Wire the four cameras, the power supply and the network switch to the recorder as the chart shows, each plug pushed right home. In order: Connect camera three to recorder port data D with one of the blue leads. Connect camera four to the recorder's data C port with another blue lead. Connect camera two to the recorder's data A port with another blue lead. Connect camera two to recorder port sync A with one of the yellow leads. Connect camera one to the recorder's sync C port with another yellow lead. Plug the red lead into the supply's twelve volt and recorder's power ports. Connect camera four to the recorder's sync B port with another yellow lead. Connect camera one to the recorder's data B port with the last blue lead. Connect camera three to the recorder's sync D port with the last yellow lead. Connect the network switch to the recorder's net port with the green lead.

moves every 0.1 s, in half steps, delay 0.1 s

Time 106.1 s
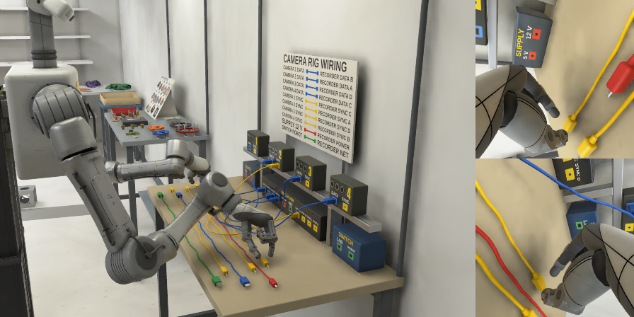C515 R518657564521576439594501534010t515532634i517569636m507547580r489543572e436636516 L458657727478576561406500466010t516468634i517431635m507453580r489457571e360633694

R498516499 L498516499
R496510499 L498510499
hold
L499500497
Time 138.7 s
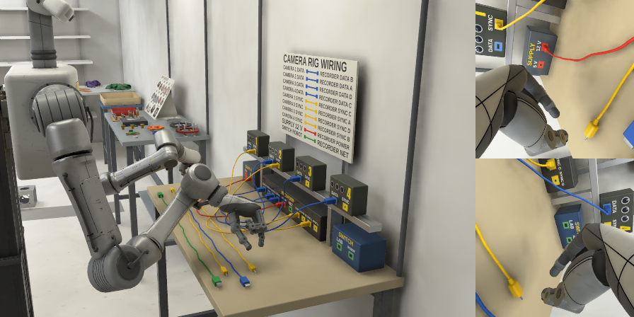C515 R510648558526577442592498539010t516532634i517569636m507547580r489544571e427639511 L450648719481577561405500470010t516468634i517431635m507453580r489456571e360644669

R494518493497510503500 L490516503500490500500
L496506500
hold
hold
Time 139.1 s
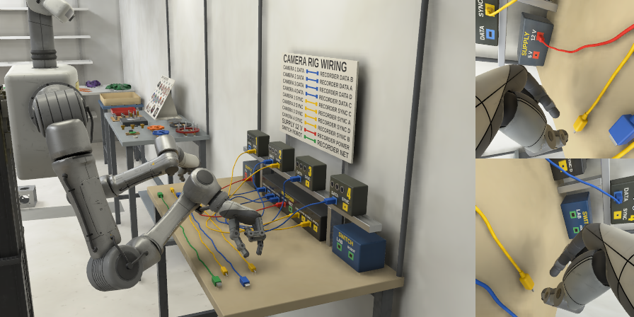C515 R509650557523576440594499535010t516532634i517569636m507547580r489544571e426639512 L449650719478577560406500466010t516468634i517431635m507453580r489456571e359644667

hold
hold
L497500501
R497498501 L497500503
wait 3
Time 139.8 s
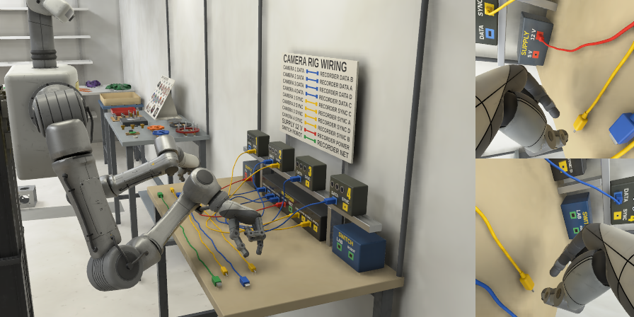C515 R509650557523576440594499535010t516532634i517569636m507547580r489544571e426639513 L449650720478577560406500466010t516468634i517431635m507453580r489456571e359644667

R498508499 L498508499
R496518499501502503500 L498518499
R494528500 L498528499
R494532500e493502495 L498532499
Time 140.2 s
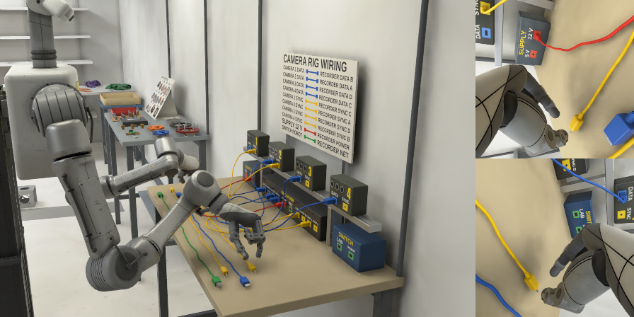C515 R509653557521577440594500534010t516532634i517569636m507547580r489544571e426640513 L449653720478577560406500466010t516468634i517431635m507453580r489456571e358644667

R496530500 L498530499500502500500
R498524499 L499522497
R498518499 L498516499
R498512499 L498510499
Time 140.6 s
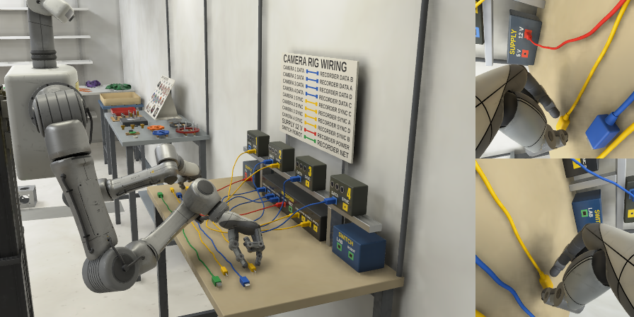C515 R508659557521577439594501534010t516532634i517569636m507547580r489544571e424640512 L449659720478576561406500466010t516468634i517431635m507453580r489456571e356645666

hold
hold
Rt500502500i500497500 Lt500499500i500501500
Rt501505500i501494500 Lt501496500i500505500
Rt501505500i501494500
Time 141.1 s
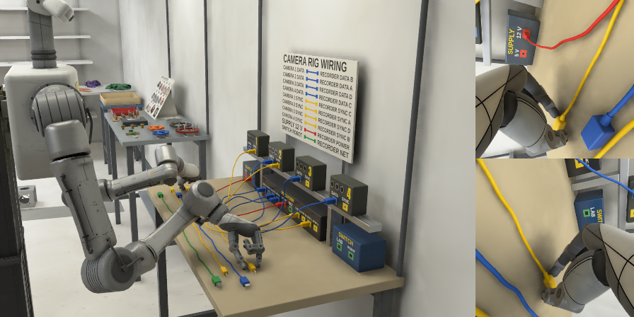C515 R508660557521577440594500534008t516533634i516568636m507547580r489544571e423640512 L449660720478577561406500467009t516468634i517431635m507453580r489456571e356645666

Rt501505500i501493500 Lt500496500i500505500
Rt501505500i501493500 Lt501497500i501505500
Rt500506498i501491497 Lt501497500i501506500
Rt502520492i504478490m500500497r500500497 Lt500495499i501507498
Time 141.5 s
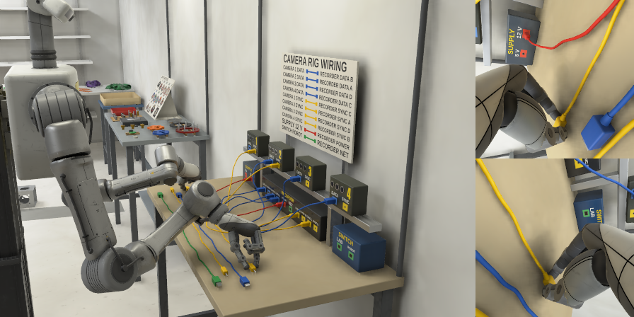C515 R508660557522577440594500534002t516537635i517563637m507547580r489544571e423640512 L449660720478576561406500467003t516464634i517436636m507453580r489456571e356645666

Rt504533484i507467482 Lt502481493i504520491m500500497r500500497
Rt503529487i505472486m500500496r500500497 Lt503468486i506531484
Rt503529487i505471486m500500497r500500497 Lt503472488i505527487m500500496r500500497
Rt502522492i504478491m500500497r500500497 Lt503472488i504528487m500500497r500500497
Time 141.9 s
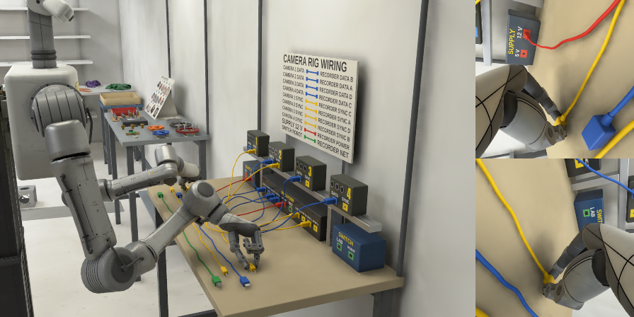C515 R508660557521577440594500534000t517539634i518562636m507547576r489544568e423640512 L449660720478576561406500466000t517462634i518438635m507453577r489456568e356645666

Rt502522491i503477490m500500497r500500497 Lt502480492i503521491m500500497r500500497
Rt502525490i503474488m500500497r500501497 Lt501485495i502516494m500500497r500500497
Rt503529487i501471485m500500497r500501497 Lt501485495i503516494m500500497r500499497
Rt504532485i500468483m500500497r500501497 Lt501485495m500500497r500499497
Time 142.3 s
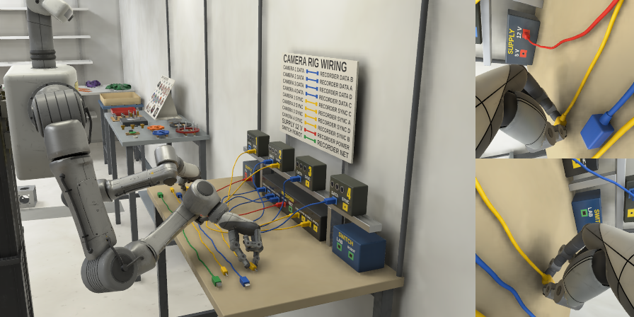C515 R508659557522577440594500534000t517539634i520562636m507547572r489545564e423640512 L449660720478577561406500466001t516462634i517438635m507453573r489456565e356645666

Rt505535482i505465480m500500497r500501497 Lt502482494i503517493m500500497r500499497
Rt505536482m500500497 Lt502479492i504521491m500500497r500499497
Rt505536482i507465481m500501498r500501499 L498498499t502481493i503519492m500500497
R496492499t505532485i507468483m500501498r500501499 L496492499t502482493i503517493m500499497r500499498
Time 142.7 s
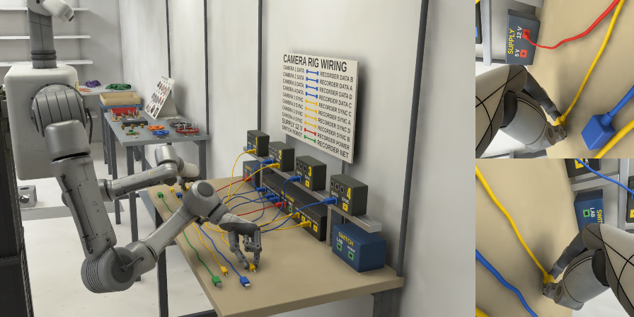C515 R508660557521577440594500534000t517539634i517562635m507548569r489546561e423640512 L449659720478576561406500466001t516462634i518438635m507453570r489455561e356645666

R493482497t504525490i505475489m500501498r500501499 L493484497t502479492i503521491
R485468494500498500500t503517494i503483493m500501498r500501499 L485470494500502500500t502484494i503515494r500499499
R476456491500496500500t503516494i503484494 L476458491500504500500t502485495
R461448485500494500500t503517494 L461448485500506500500t502485495
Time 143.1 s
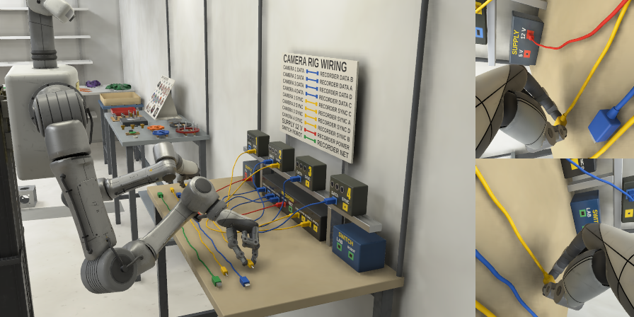C515 R506654556522577440594500535001t517538634i517563636m507549567r489547560e423640510 L447654719479577561405500468001t517462634i518437635m507452568r489453559e354645666

R450444481500490500500t503518493i504481492m500500501 L447444482500508500500t502483494i502518493r500500501
R437444475500488500500t503522492i504477490e477494461 L436444477500512500500t503479492i503521491
R431446473500486500500t504525490i504473488e474492456 L430444475500514500500t503476490i504525489
R437442475498484499500t504529488i504470486r500500501 L438442476499516502500t503472488i504528487
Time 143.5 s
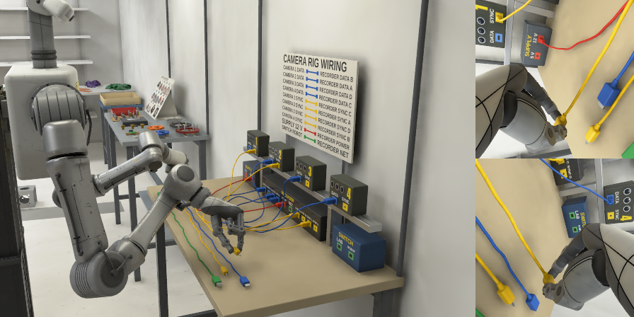C515 R496644553527577442591500542001t517539634i518563636m507549567r489547560e419640505 L436644715484577562403500475001t517462634i519438635m507452568r489453560e347645666

R453436482497484501500t505532485i507468483 L453438482499516502500t504469486i504531484
R484434492499482502500t505535483i507465481 L485440490499518502500t505466484i507534482
R516436504499480502500t505535483 L518448492499520502500t505466483
R544444513500478500500t505535483 L552460488500522500500t505466483
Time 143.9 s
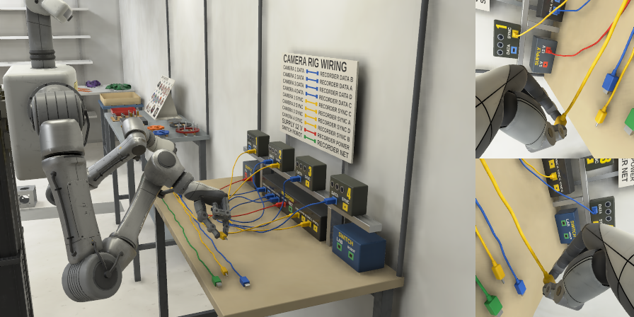C515 R490630550535577447583500556001t517539634i517562635m507549567r489547560e420637499 L431631711493577564401500490000t517461633i517438635m507452568r489453560e343643672

R562456517500478500500t505535483 L574472479500522500500t504469486i506531484
R569466516500476500500t505535483 L587482465500524500500t503477491i505524489m500499499r500500499
R568474513500474500500t505535483 L590488451500526500500t503479492i504523490
R562482511501474498500t505535483e542468474 L586490439500526500500t503475489i505526488
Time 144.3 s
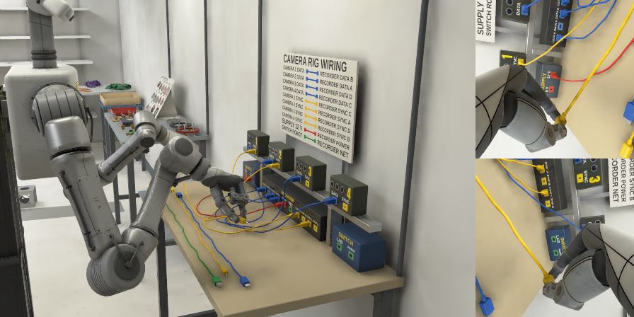C515 R502623554542577452574501567001t517539634i518562636m507549567r489547560e430633499 L447627706502576564400499504001t517461633i517438635m507451567r489453560e354642676

R556486511501474498500t505535483 L582488431499526497500t504471487i505530485
R550488509503474499500t505535483 L580486426499526497500t504468485i503533482m500500501
R545492505503474499500t505535483 L577486423498526499500t505467484i506535481
R544494504503474499500t505535483 L574482419498526499500t505467484i506534481r500500501
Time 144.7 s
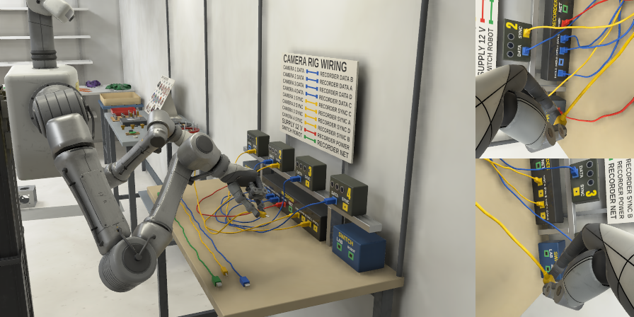C515 R516620556551577462559501581001t517539634i518562636m507549567r489547560e439626492 L467625690515576563403499525001t517461633i518438635m507451567r489453559e372640675

R542494503503474499500t505535483 L570480418498526499500t505467484
R540494503503474499500t505535483 L569478417499526497500t505467484i507534482
R536496501501472498500t505535483 L567478416499526497500t505467484e563472516
R534498500501472498500t505535483 L565480416498526499500t505467484e564468518
